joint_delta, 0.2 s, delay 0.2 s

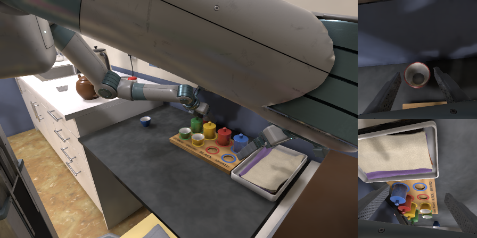R joints 62 39 -90 71 -66 50 103, 650 -180 913, 0 60 -80, -100 0 0, 128. L joints 24 16 -39 76 -10 -64 64, 723 243 823, 62 26 -74, 38 -92 0, 76. Torso joints 920. Base. Camera 187 -599 1331, 36 82 -45, 91 -42 -4

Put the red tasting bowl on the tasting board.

R500500500500500500500500 L510495502475515509490500 B500500500
